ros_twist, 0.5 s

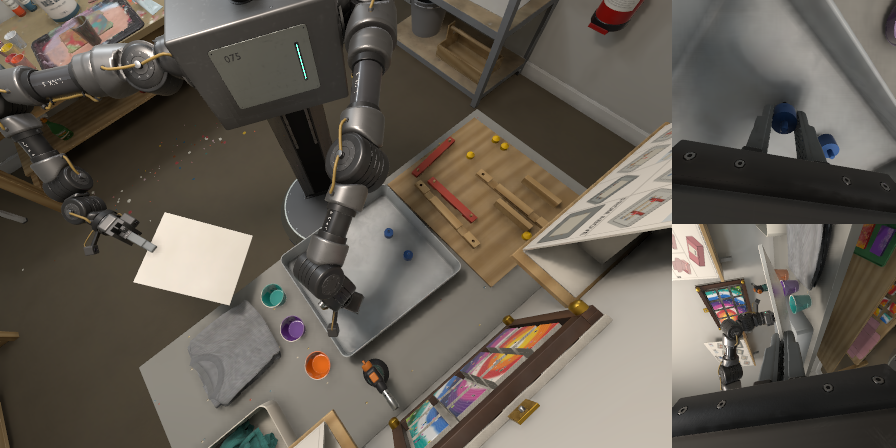R 384 -450 199, 63 71 -31, -14 -29 -95, 3. L 624 20 39, -1 0 -100, -58 -82 1, 26. Base. Camera 757 89 915, -39 -4 -92, 22 97 -14

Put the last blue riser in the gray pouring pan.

right_twist: {linear: {x: 0.000, y: -0.001, z: 0.000}, angular: {x: 0.00, y: 0.00, z: 0.00}}
right_gripper: {position: 0.000}
left_twist: {linear: {x: 0.002, y: -0.002, z: -0.039}, angular: {x: 0.00, y: 0.00, z: 0.00}}
left_gripper: {position: 0.000}
cmd_vel: {linear: {x: 0.000, y: 0.000}, angular: {z: 0.000}}
